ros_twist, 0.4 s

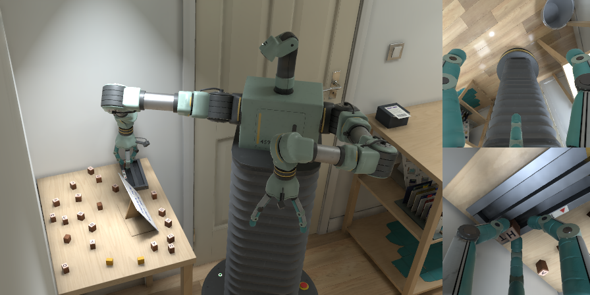R -100 -627 43, 3 -4 -100, 80 -59 5, 27, tips 0 -20 147, 23 14 147, -16 10 147. L 487 21 358, 0 0 -100, 50 -87 0, 142, tips 0 82 147, 71 -41 147, -71 -41 147. Base. Camera 1648 -18 1361, -82 -10 -56, -14 99 4

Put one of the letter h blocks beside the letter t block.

right_twist: {linear: {x: -0.002, y: -0.008, z: -0.013}, angular: {x: 0.13, y: 0.07, z: 0.00}}
right_gripper: {position: 0.013}
right_thumb: {thumb_x: 0.000, thumb_y: 0.000, thumb_z: 0.000}
right_index: {index_x: 0.000, index_y: 0.000, index_z: 0.000}
right_middle: {middle_x: 0.000, middle_y: 0.000, middle_z: 0.000}
left_twist: {linear: {x: 0.000, y: 0.000, z: 0.000}, angular: {x: 0.00, y: 0.00, z: 0.00}}
left_gripper: {position: 0.142}
left_thumb: {thumb_x: 0.000, thumb_y: 0.000, thumb_z: 0.000}
left_index: {index_x: 0.000, index_y: 0.000, index_z: 0.000}
left_middle: {middle_x: 0.000, middle_y: 0.000, middle_z: 0.000}
cmd_vel: {linear: {x: 0.000, y: 0.000}, angular: {z: 0.000}}
